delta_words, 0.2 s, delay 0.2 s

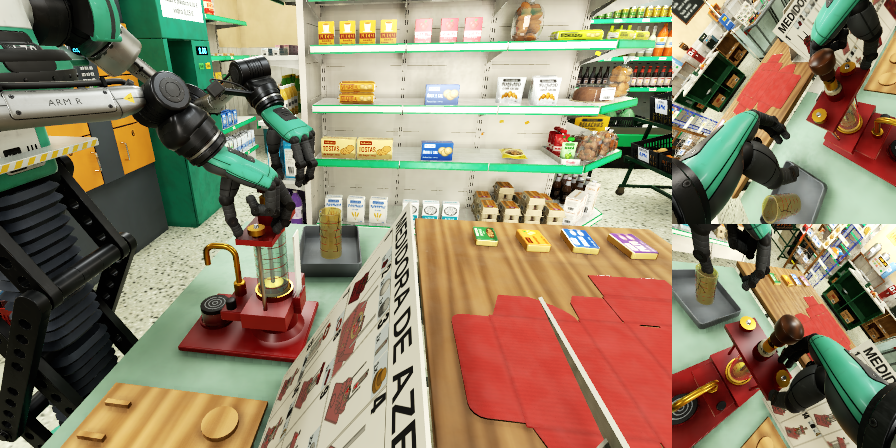R -127 245 535, 0 100 0, 94 0 33, 44, tips 16 17 125, 24 76 126, 6 76 125, -10 40 66, -21 39 59. L -94 223 723, 1 100 0, -79 1 61, 44, tips 15 -17 124, 24 -76 126, 6 -76 125, -10 -40 66, -21 -39 60. Camera 1255, -1 41 91, 100 1 0

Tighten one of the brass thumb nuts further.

R right 1 down 2 near 1 cw 2 tipright 1 close 4t500503500i500497500m500497500r500500500l500500500 L right 0 tipaway 0 close 1t499500500i500500500m500500500r500500499l500500499
